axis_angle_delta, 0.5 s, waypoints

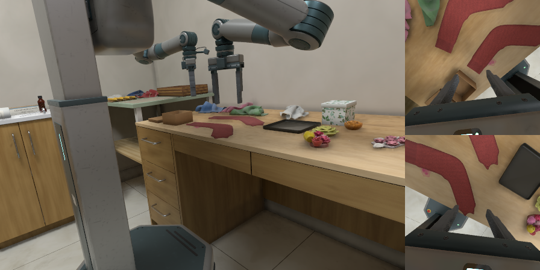R 386 -152 866, 0 0 -100, 36 -93 0, 84. L 459 169 888, 0 0 -100, -58 -82 0, 84. Base. Camera -282 -832 962, 60 77 -23, 77 -63 -9

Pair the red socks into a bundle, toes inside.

right position: -0.7 1.9 -2.9; rotation: 0.03 0.01 1.00 13.0; gripper: 6.6
left position: -0.4 -3.3 -3.3; rotation: 0.00 0.01 -1.00 22.7; gripper: 6.6
base: 0.0 0.0 0.0
